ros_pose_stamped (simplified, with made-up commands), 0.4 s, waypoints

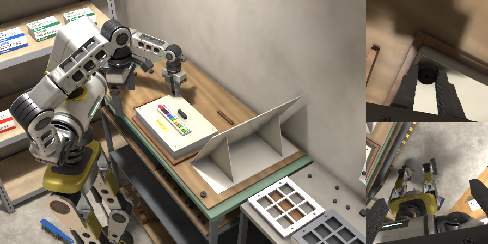R 297 -167 534, 0 0 -100, 0 -100 0, 110. L 295 456 95, 0 0 -100, 85 -53 0, 24. Base. Camera 664 -1083 1281, -16 74 -66, 98 19 -3
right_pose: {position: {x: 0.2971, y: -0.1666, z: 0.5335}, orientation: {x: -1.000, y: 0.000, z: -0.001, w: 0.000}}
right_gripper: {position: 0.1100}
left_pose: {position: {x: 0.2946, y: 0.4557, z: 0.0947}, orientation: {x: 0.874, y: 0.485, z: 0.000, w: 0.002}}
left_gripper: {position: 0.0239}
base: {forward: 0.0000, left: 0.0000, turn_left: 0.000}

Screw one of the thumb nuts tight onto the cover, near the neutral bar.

right_pose: {position: {x: 0.2977, y: -0.1669, z: 0.5327}, orientation: {x: -1.000, y: 0.000, z: 0.000, w: 0.001}}
left_pose: {position: {x: 0.2953, y: 0.4557, z: 0.0950}, orientation: {x: 1.000, y: 0.027, z: -0.001, w: 0.002}}
left_gripper: {position: 0.0183}
